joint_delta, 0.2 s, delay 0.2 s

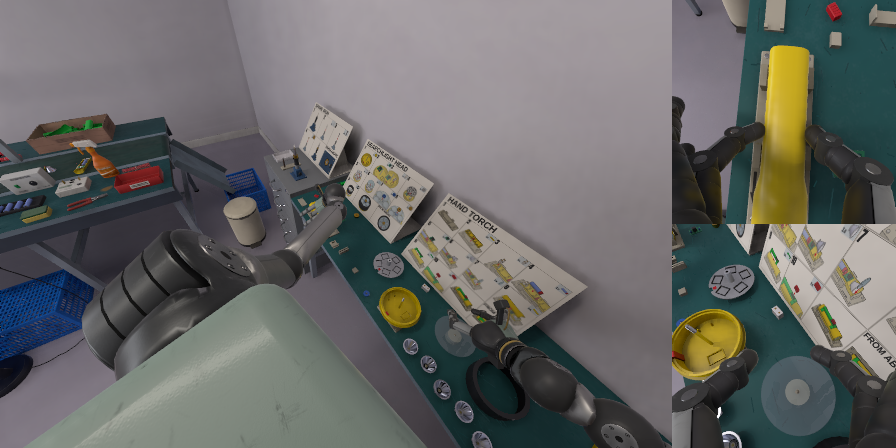R joints 39 44 -68 114 -27 -32 155, 535 -10 150, 50 58 -64, 75 -66 -1, 49, tips 0 -34 145, 23 103 129, 0 32 147, -23 100 131. L joints 24 23 6 62 35 -71 118, 580 638 60, 13 53 -84, 97 -25 -1, 36, tips 0 29 145, 23 -90 138, 0 -25 146, -23 -90 138. Torso joints 816. Base. Head 46 46. Camera 111 59 764, 48 50 -72, 72 -70 0

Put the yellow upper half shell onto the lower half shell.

R500500500500500500500501t500500500i500500499m500499500r500502498 L500495504489497513503484t500497499i500500500m500505499r500500500 B500500500
